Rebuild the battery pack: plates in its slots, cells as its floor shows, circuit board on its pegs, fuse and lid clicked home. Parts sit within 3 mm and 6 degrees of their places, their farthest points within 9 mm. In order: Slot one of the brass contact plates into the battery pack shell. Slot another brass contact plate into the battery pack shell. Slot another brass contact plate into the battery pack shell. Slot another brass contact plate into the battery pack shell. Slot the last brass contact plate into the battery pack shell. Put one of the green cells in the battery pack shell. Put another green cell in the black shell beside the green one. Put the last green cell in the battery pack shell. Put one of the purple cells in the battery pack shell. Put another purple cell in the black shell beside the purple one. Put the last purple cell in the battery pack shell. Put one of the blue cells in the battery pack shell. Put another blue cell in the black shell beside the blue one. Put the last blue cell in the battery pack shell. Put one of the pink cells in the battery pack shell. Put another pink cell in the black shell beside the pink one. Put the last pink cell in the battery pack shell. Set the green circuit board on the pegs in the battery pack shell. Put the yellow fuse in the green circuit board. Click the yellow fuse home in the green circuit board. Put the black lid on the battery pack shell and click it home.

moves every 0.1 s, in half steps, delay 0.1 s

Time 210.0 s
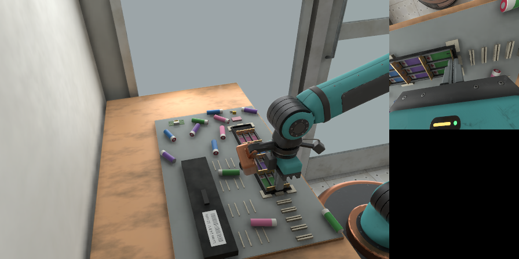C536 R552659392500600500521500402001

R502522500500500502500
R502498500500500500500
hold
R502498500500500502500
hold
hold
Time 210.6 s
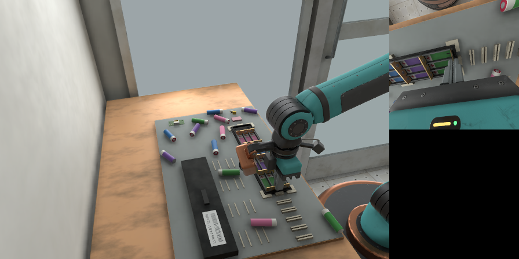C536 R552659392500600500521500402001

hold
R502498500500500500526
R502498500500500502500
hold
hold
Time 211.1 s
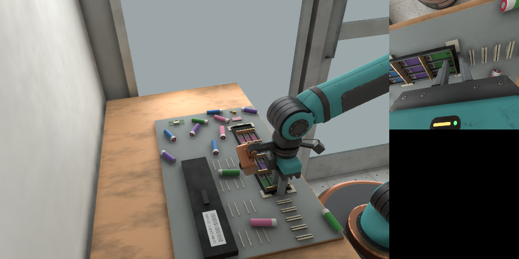C536 R552659392499600500521500402027

R502498500
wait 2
R502492500
R502486500
R502478500
R497472504500502500500
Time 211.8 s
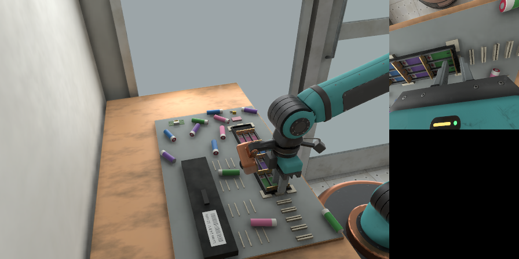C536 R552657392499600500521500402027

R481474512500504500500
R461478523500508500500
R432488538500514500500
R407492552500520500500
R389498563500526500500
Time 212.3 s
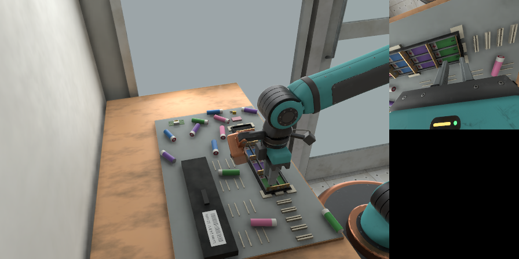C536 R541653398499600500513500401027

R385498566500526500500
R399500557500522500500
R420500547502518500500
R450504529
R474504516502506502500
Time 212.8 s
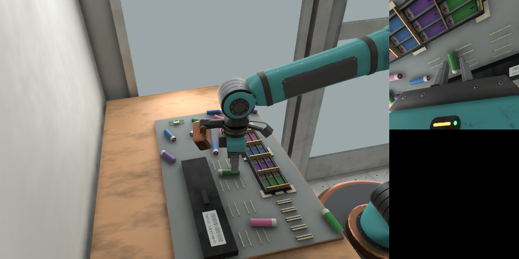C536 R520654410500600500497500400027

R492504504500502502500
R500502500
hold
hold
hold
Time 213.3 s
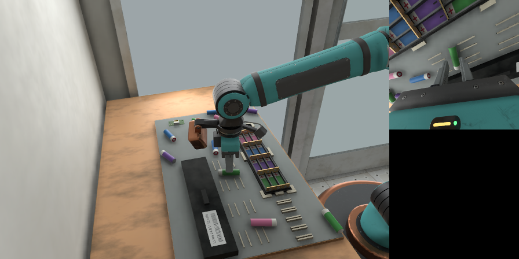C536 R519655411500600500496500400027

hold
hold
R504498498
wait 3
R502502498
R504508498
R504516498
R504522498
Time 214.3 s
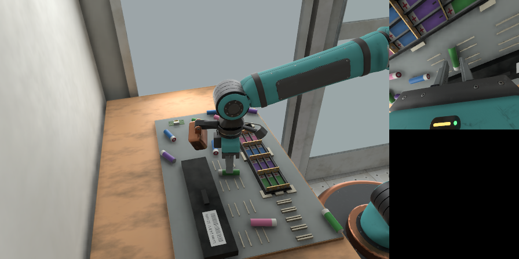C536 R519656410500600500496500400027

R502522498
R502518498
hold
hold
hold
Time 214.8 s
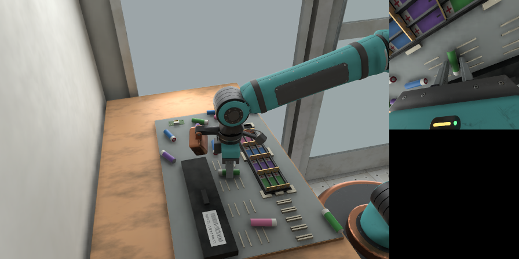C536 R519661410500600500496500400027

R502498500500500500488
hold
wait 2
R502496500
R502490500
R502482500
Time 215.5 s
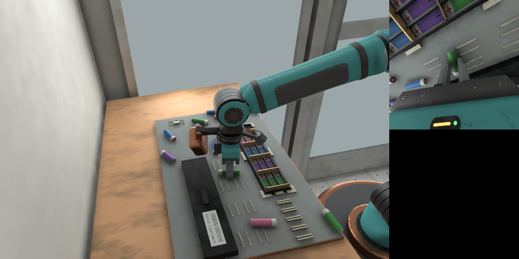C536 R519661410500600500496500400017

R504470500
R506464498500504500500
R516460495502514500500
R530464493502530500500
R555472488504554502500
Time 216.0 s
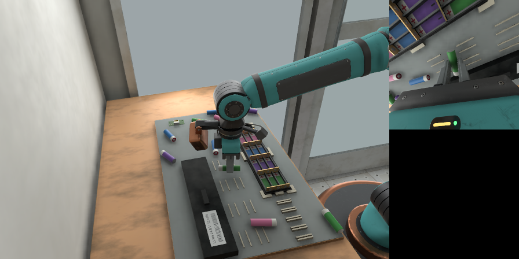C536 R520654410500600500491500400017

R577484485504576502500
R594492480507594503500
R602496477506604504500
R604498474506608506500
R603498476506606508500
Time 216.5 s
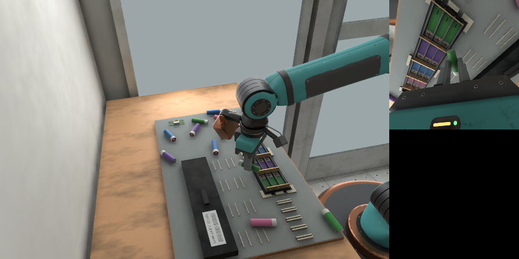C536 R538652406499600504433503425017

R591498480505594507500
R575500484504576505500
R548502491503552503500
R527504494502528501500
R513506499500512500500
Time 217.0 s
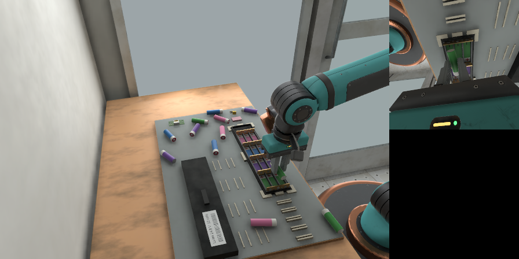C536 R554652402498600509403500477017

R506504499
R502502500
hold
hold
hold
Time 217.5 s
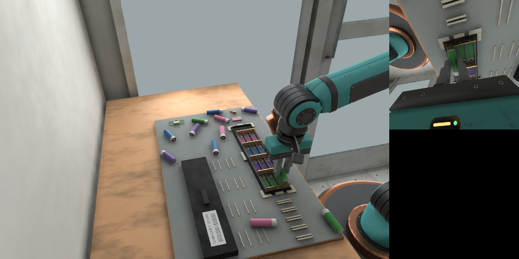C536 R555654402498600509402500480017

hold
hold
R502498502
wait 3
R502500498
R503504496
R503510496
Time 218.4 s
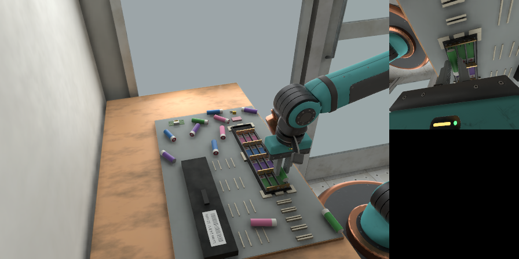C536 R555654402498600509402500480017

R503514496
R502518498494500499500
R502522500486500498500
R502520502484500497500
R502512502488500498500
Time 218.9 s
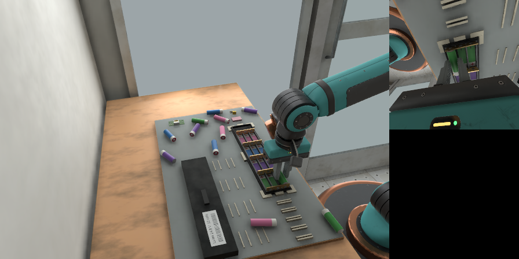C536 R555659402500600503402500480017

R500504500
hold
hold
hold
R502498500500500502509
hold
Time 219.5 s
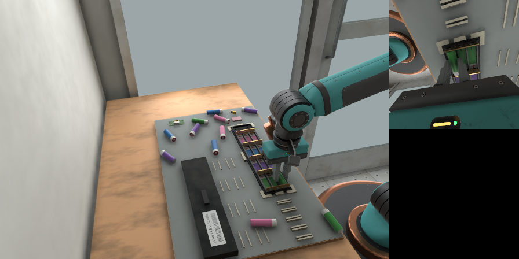C536 R555659401500600500402500480026

hold
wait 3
R502492500
R502486500
R505476497
R508470489
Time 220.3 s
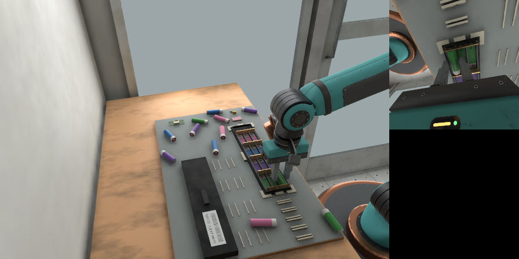C536 R555658402499600500402500480026

R523470470500498500500
R538476446
R556486416500496500500
R570494392498494500500
R581498378498494500500
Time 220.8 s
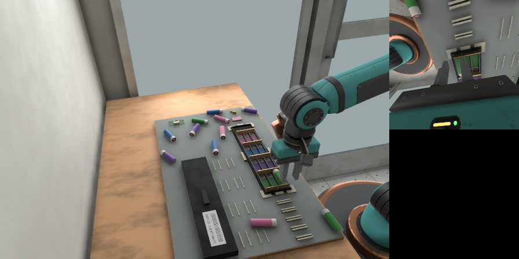C536 R562653391499600501402499478026

R581498379498494498500
R572498394499494498500
R558500413
R539504444498496500500
R523508469
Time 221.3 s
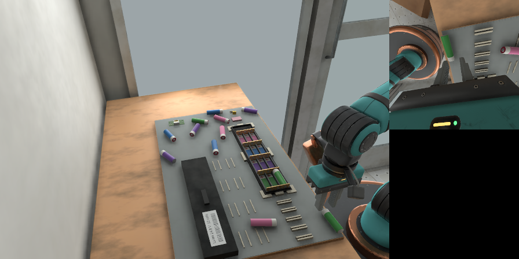C536 R577654367500600501403500474026

R509508488
R503506497
hold
hold
R502498501
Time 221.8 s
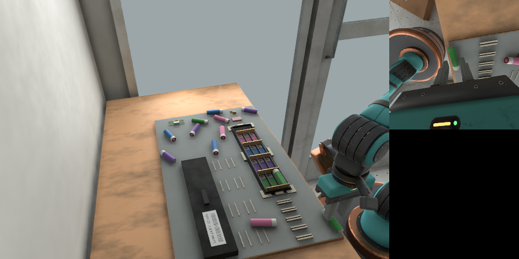C536 R579655365500600500404500473026

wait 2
R502504501
R502510501
R502518501
R502522501
R501522502
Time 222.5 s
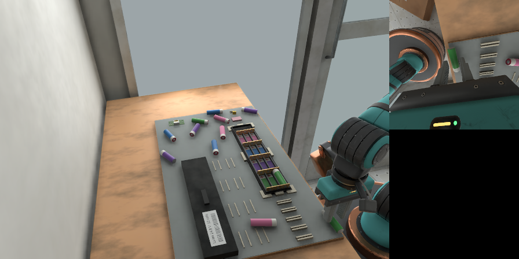C536 R579658364500600500404500473026

R501518502
hold
hold
hold
R502498501500500500488
hold
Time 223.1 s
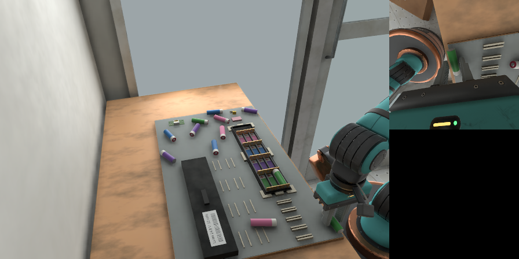C536 R579661365500600500404500473026

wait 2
R502496501
R502490501
R502482501
R499470502
R496462505
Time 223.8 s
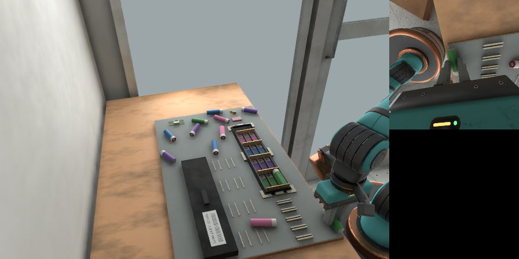C536 R579659365500600500404500473017

R485460523503502497500
R470466541505504491500
R443478573508506486500
R420490599511506480500
R406496619514506479500
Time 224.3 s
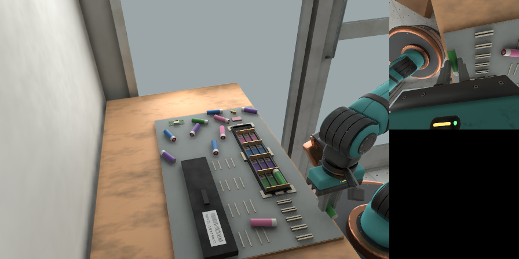C536 R572652373506600503403506476017

R403498625516506477500
R410498617515506479500
R422500600514506482500
R449502568510504488500
R471506542507502493500
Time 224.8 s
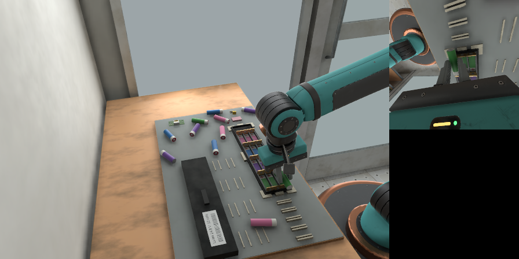C536 R552652397522597512405524482017

R489506517
R497504506
hold
R502500500
hold
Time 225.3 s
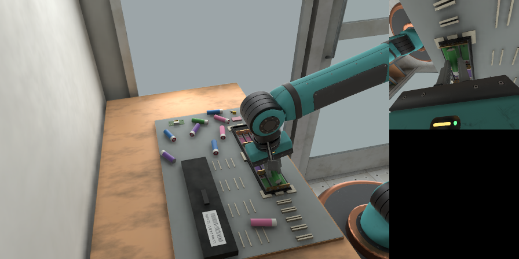C536 R550654401524596514405526483017

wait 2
R502502500
R502504498500502500500
R502510498
R503512496
R502514498494500499500
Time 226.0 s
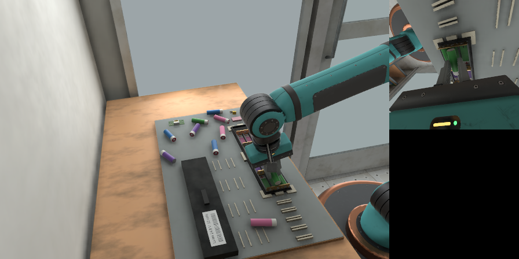C536 R550655401524596513405526483017

R502514500488500498500
R502514502486500496500
R502510502488500496500
R500506500
hold
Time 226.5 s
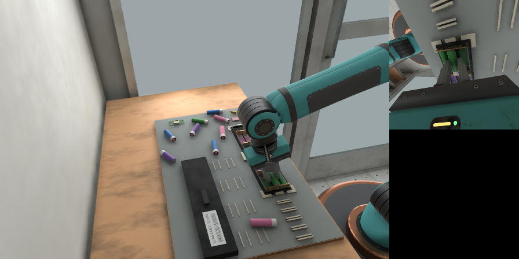C536 R550659401527596506406527481017

hold
R502498500500500502509
hold
hold
hold
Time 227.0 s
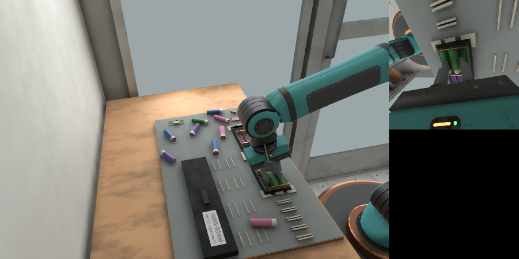C536 R550659401526596506405527481026

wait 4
R502492498
R502486500
R499476504498498500500
R493472515498494500500
R478476540495486503500
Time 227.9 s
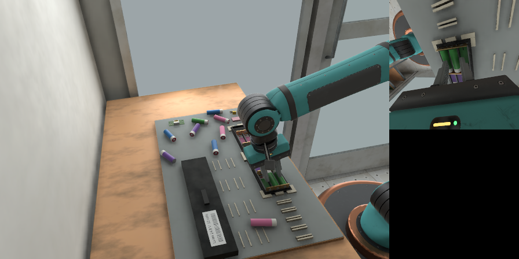C536 R549656401526596505406527480026

R459484567493476505500
R438490600490466508500
R422494621489456509500
R414496635489452513500
R411498640490448513500
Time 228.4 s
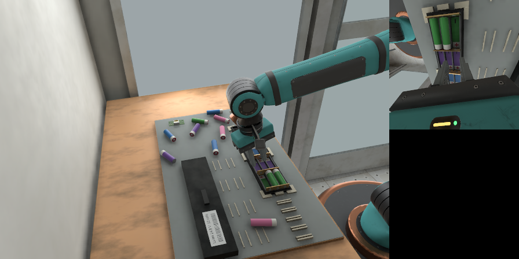C536 R537653420521598504412520457026

R411498640490448513500
R412498641491448513500
R411498641491448514500
R411498642493448513500
R412498641494448514500
